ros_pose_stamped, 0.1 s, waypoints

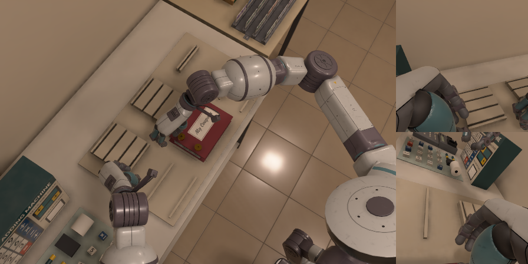R 767 42 73, 0 0 -100, 38 93 0, 29, tips 16 37 151, 33 86 155, 9 86 154. L 739 261 207, -2 -46 -89, -99 -14 9, 17, tips 21 -39 153, 30 -76 155, 6 -76 155. Base. Camera 413 493 1386, 20 -37 -91, -76 -64 9
right_pose: {position: {x: 0.7665, y: 0.0421, z: 0.0726}, orientation: {x: -0.193, y: -0.981, z: 0.002, w: 0.002}}
right_gripper: {position: 0.0289}
right_thumb: {thumb_x: 0.0164, thumb_y: 0.0368, thumb_z: 0.1515}
right_index: {index_x: 0.0334, index_y: 0.0864, index_z: 0.1549}
right_middle: {middle_x: 0.0093, middle_y: 0.0858, middle_z: 0.1542}
left_pose: {position: {x: 0.7391, y: 0.2608, z: 0.2069}, orientation: {x: 0.742, y: -0.627, z: 0.147, w: 0.188}}
left_gripper: {position: 0.0166}
left_thumb: {thumb_x: 0.0210, thumb_y: -0.0392, thumb_z: 0.1532}
left_index: {index_x: 0.0298, index_y: -0.0761, index_z: 0.1546}
left_middle: {middle_x: 0.0056, middle_y: -0.0763, middle_z: 0.1546}
base: {forward: 0.0000, left: 0.0000, turn_left: 0.000}

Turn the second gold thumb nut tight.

right_pose: {position: {x: 0.7642, y: 0.0324, z: 0.0706}, orientation: {x: -0.191, y: -0.982, z: 0.001, w: 0.004}}
right_gripper: {position: 0.0427}
right_thumb: {thumb_x: 0.0186, thumb_y: 0.0226, thumb_z: 0.1540}
right_index: {index_x: 0.0333, index_y: 0.0865, index_z: 0.1549}
right_middle: {middle_x: 0.0093, middle_y: 0.0855, middle_z: 0.1542}
left_pose: {position: {x: 0.7389, y: 0.2599, z: 0.2084}, orientation: {x: 0.742, y: -0.627, z: 0.145, w: 0.189}}
left_gripper: {position: 0.0172}
left_thumb: {thumb_x: 0.0211, thumb_y: -0.0388, thumb_z: 0.1530}
left_middle: {middle_x: 0.0056, middle_y: -0.0759, middle_z: 0.1546}
base: {forward: 0.0000, left: 0.0002, turn_left: 0.000}
